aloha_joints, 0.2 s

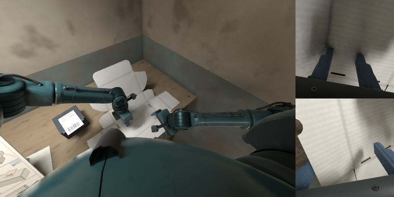R joints 33 53 -78 122 19 -59 -35, 366 -148 23, 45 22 -87, 79 35 50, 100. L joints 81 9 -121 82 84 -57 11, 428 23 15, 0 0 -100, -91 -41 0, 40. Torso joints 469. Base. Camera 100 -19 591, 61 -16 -78, -25 -97 0
[1.416, 0.161, -2.109, 1.435, 1.473, -1.000, 0.194, 0.37, 0.572, 0.920, -1.365, 2.126, 0.330, -1.026, -0.607, 0.91, 0.469, 0.000, 0.000, 0.000]

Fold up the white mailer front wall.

[1.396, 0.152, -2.122, 1.414, 1.456, -0.983, 0.197, 0.37, 0.617, 0.927, -1.349, 2.169, 0.408, -1.084, -0.628, 0.78, 0.468, 0.000, 0.000, 0.000]
